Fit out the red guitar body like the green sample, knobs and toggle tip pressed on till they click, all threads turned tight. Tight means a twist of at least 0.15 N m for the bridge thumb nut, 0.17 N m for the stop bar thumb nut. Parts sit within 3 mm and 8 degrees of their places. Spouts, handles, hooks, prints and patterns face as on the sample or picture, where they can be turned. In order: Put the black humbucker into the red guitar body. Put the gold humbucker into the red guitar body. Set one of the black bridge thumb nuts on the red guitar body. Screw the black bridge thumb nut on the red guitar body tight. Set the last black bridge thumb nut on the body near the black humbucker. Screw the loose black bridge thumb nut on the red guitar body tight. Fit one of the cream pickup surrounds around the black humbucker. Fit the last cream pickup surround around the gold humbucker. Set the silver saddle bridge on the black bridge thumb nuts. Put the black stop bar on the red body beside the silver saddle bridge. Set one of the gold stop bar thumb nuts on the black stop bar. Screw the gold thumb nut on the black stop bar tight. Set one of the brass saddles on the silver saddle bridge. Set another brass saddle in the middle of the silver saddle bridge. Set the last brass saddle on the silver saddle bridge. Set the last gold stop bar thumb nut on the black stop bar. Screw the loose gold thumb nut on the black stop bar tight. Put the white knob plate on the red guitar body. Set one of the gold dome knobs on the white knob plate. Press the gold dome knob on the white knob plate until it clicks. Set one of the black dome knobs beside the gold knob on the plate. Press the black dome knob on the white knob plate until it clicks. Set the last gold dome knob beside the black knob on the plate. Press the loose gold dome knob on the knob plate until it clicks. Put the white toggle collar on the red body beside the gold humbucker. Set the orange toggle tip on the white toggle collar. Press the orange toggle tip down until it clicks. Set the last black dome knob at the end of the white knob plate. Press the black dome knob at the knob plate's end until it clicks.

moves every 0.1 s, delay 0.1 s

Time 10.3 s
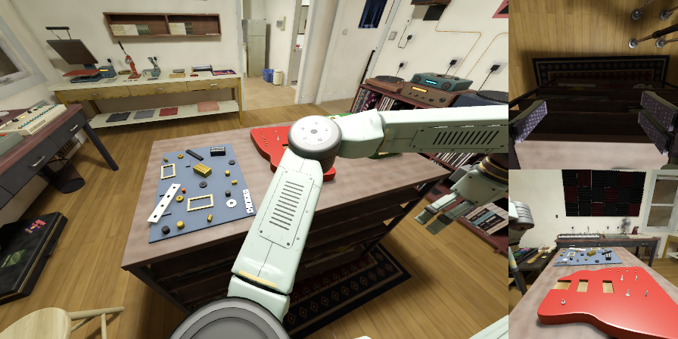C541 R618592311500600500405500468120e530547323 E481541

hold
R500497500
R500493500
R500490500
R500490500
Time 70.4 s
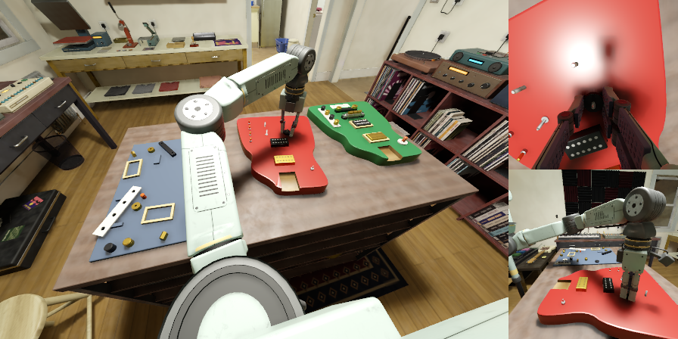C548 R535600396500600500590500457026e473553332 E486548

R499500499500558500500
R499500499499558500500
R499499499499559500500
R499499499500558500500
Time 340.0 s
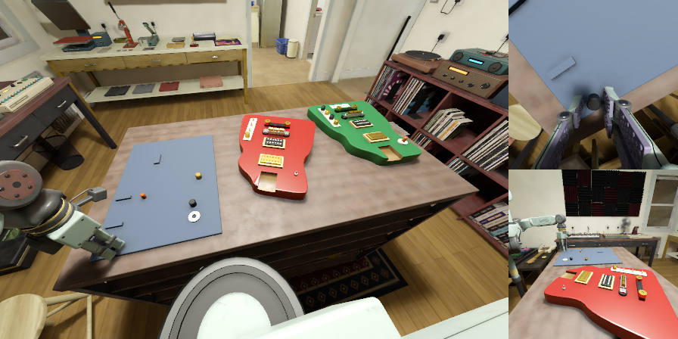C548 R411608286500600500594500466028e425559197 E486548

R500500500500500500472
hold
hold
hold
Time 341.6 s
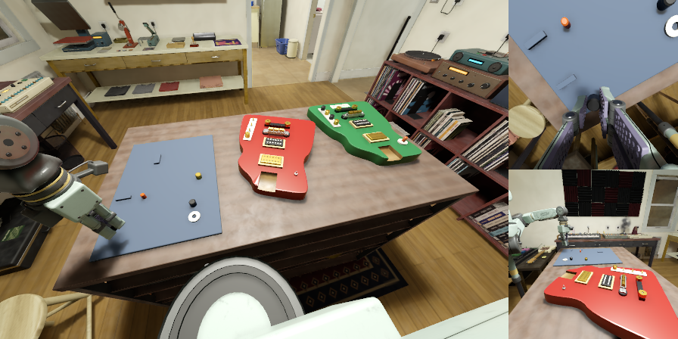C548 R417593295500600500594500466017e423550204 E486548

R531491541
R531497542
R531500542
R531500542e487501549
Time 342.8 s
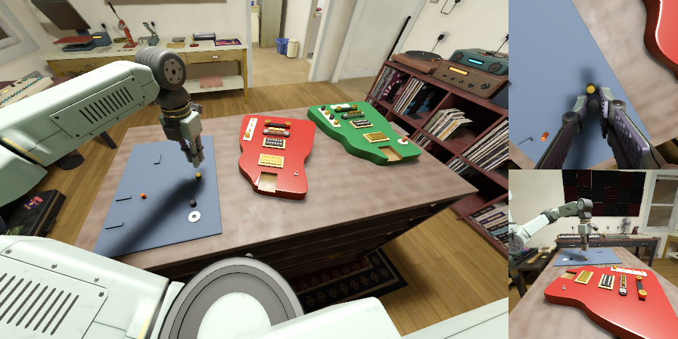C548 R457590347500600500594500466017e415542265 E486548

R531500542
R531500542
R531500541
R532500542
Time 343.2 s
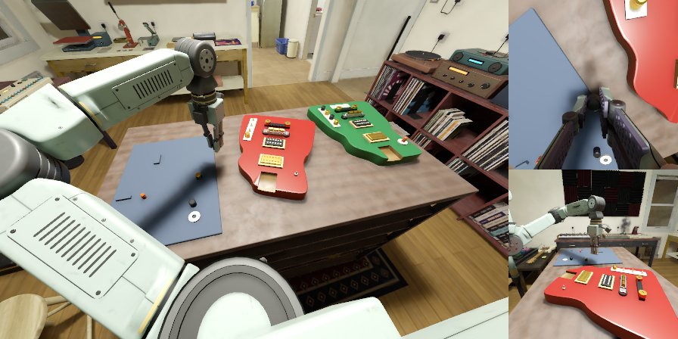C548 R470590364500600500594500466017e423540285 E486548

R531500542
R530500542
R531500542
R531500542
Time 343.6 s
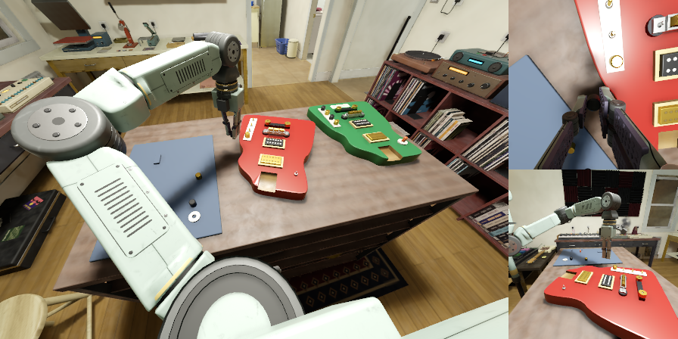C548 R483590382500600499594500466017e435540303 E486548

R529500539
R525500535
R518500525
R509500514
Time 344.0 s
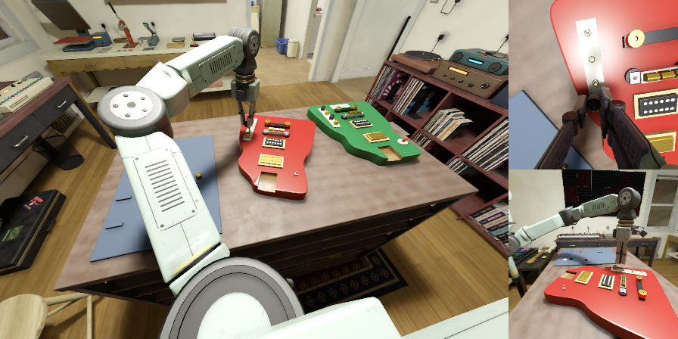C548 R495590397500600499594500466017e450543318 E486548

R502500506
hold
R499500500
hold
hold
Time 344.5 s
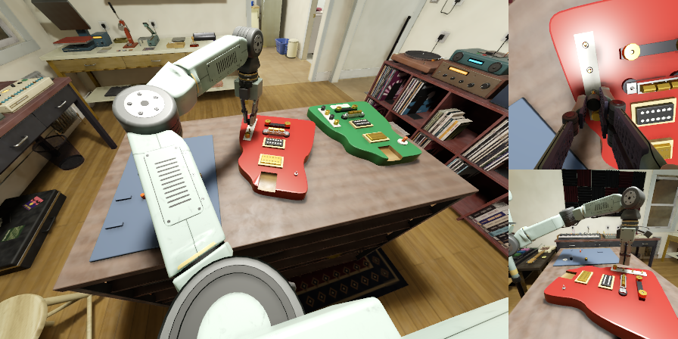C548 R496590399500600500594500466017e454544320 E486548

hold
R500502500
R500504500
R500507500
R500509500
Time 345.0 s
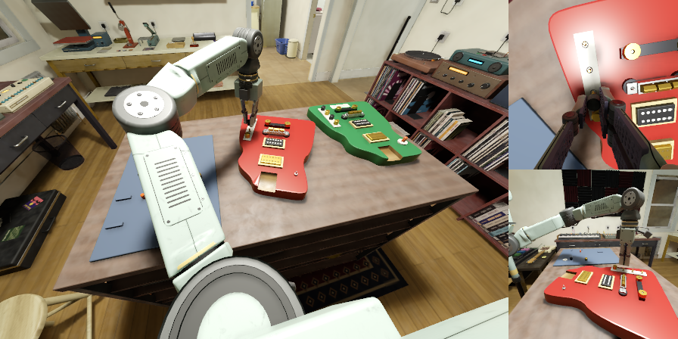C548 R496591399500600500594500465017e454544320 E486548

R500511500
R500513500
R500513500
R500511500
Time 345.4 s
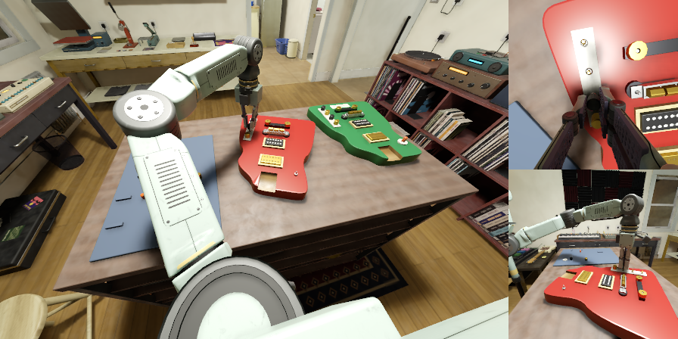C548 R496596399500600500594500466017e453546321 E486548

R500509500
R500504500
R500502500
hold
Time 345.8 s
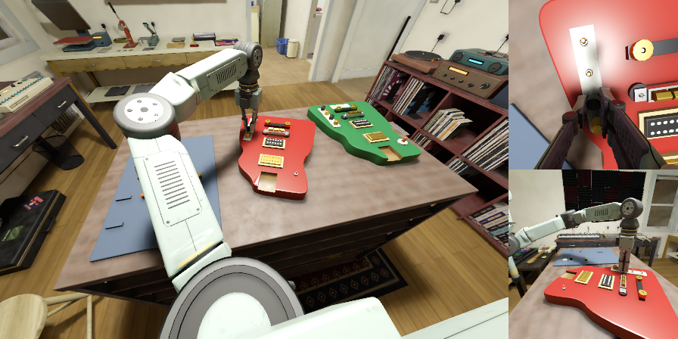C548 R496599399500600501594500466017e452547321 E486548

hold
R500502500499500500510
R500502500499500500509
hold
hold
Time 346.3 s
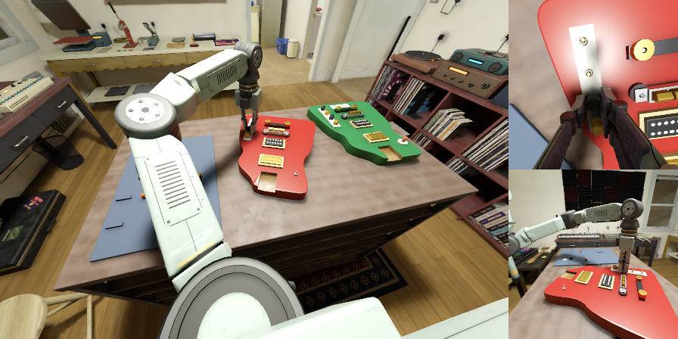C548 R496599399500600500594500466025e452547321 E486548

hold
hold
R500499500
R500497500
R500493500
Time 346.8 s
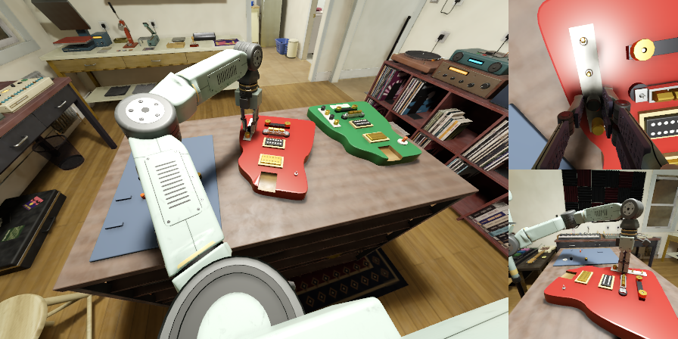C548 R496599399500600500594500466027e452547321 E486548

R500489500
R500488500
R500491499
hold
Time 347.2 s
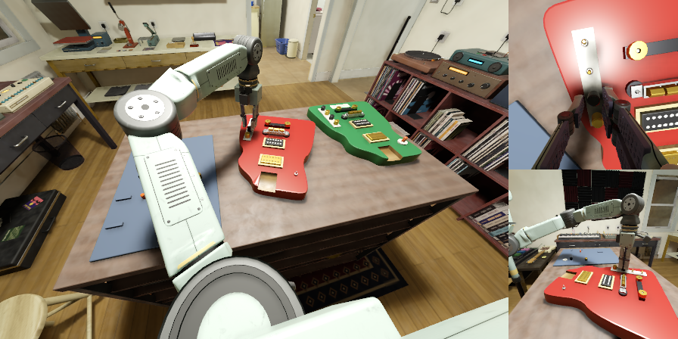C548 R496595399500600500594500466026e453546321 E486548

R500499500
R500500500500500500474
hold
R500500500
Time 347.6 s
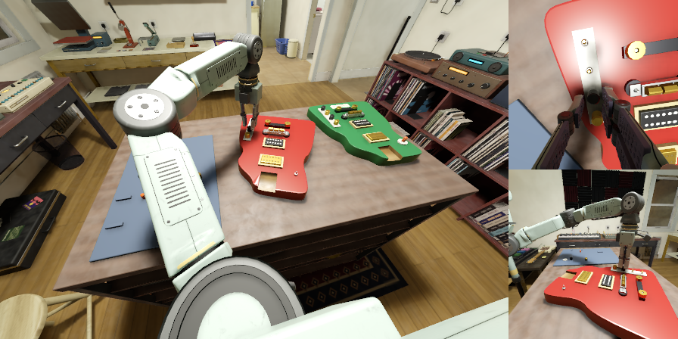C548 R496594399500600500594500466025e453545321 E486548

hold
hold
hold
hold
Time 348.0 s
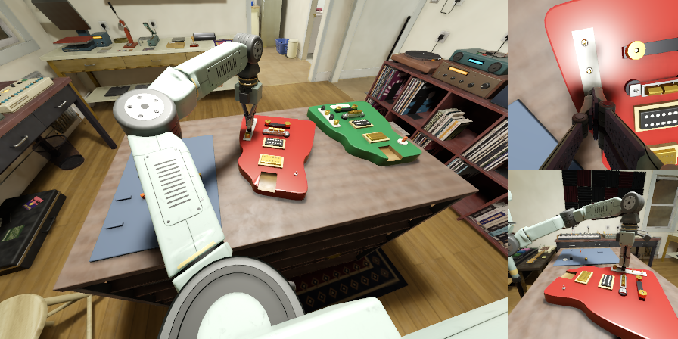C548 R496594399500600500594500466000e453545321 E486548

hold
R500502500
R500504500
R500507500
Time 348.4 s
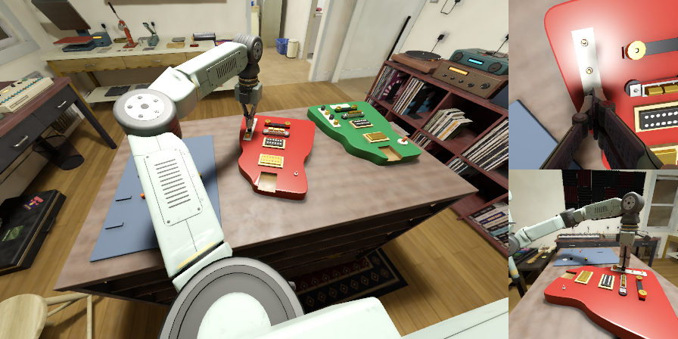C548 R496595399500600500594500466000e453545321 E486548

R500508500
R500510500
R500514500
R500518500
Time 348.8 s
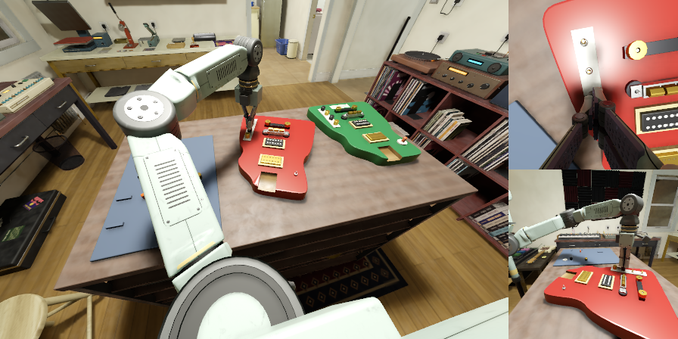C548 R496596399500600501594500466000e453546321 E486548

R500520500
R500523500
R500524500
R500525500
hold
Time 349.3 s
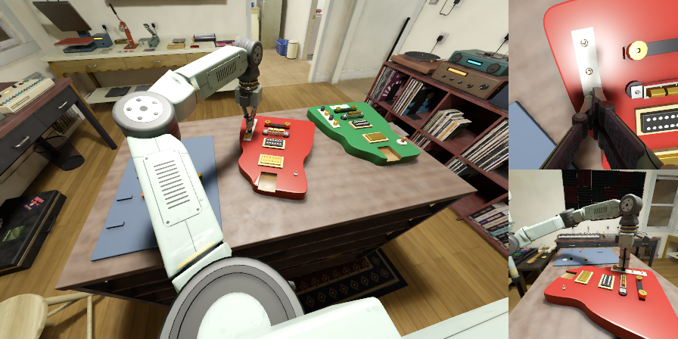C548 R496596400500600502594501466000e452546322 E486548

hold
R500521500
R500516500
R500505500
R500493500
R499485499
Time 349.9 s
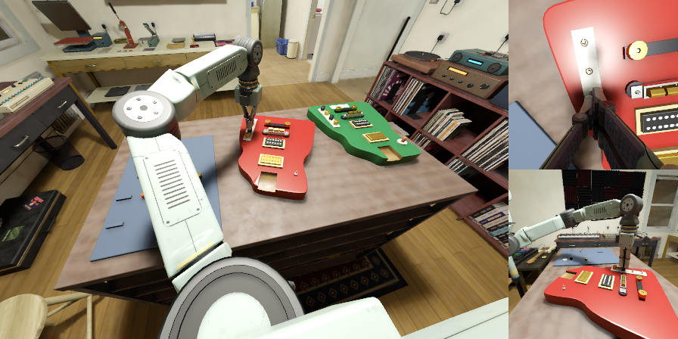C548 R496596399500600501594500466000e453546321 E486548

R497481495
R489488486
R480497476500500500528
R472500466
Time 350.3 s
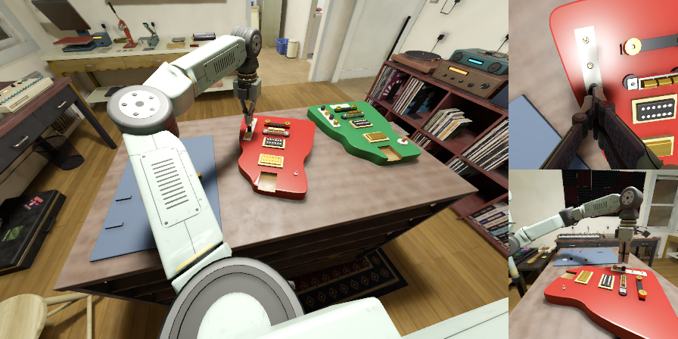C548 R495590397500600500594500465000e451543319 E486548

R469499459
R467499457
R467501457
R467501457e464512461
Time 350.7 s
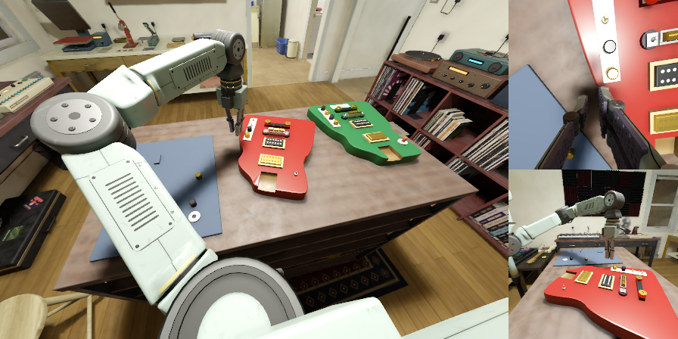C548 R482590381500600501594501465020e436540304 E486548

R467500457e466517462
R465502457
R466503457
R467509457
